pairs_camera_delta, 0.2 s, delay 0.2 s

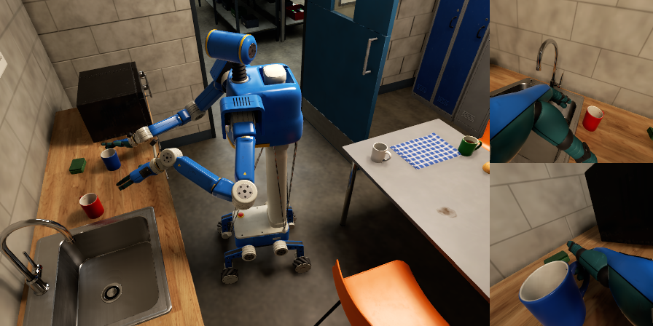R -726 -31 1757, -49 85 -21, -80 -35 48, 0, tips 64 96 80, 23 66 97, 5 68 102. L -476 58 1360, -62 17 77, 57 -57 59, 96, tips 15 12 123, 21 -106 124, 4 -106 125. Base. Camera 2034, -7 -75 -65

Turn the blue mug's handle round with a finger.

R: position x=+3 y=-4 z=+4 rotation rx=+0.4 ry=+5.6 rz=+4.8 thumb thumb_x=+0 thumb_y=+0 thumb_z=+0 index index_x=+0 index_y=+0 index_z=+0 middle middle_x=+0 middle_y=+0 middle_z=+1 | L: position x=+0 y=+0 z=+0 thumb thumb_x=+0 thumb_y=+0 thumb_z=+0 index index_x=+0 index_y=+0 index_z=+0 middle middle_x=+0 middle_y=+0 middle_z=+0 | base forward=+0 left=+0 turn_left=+0.0
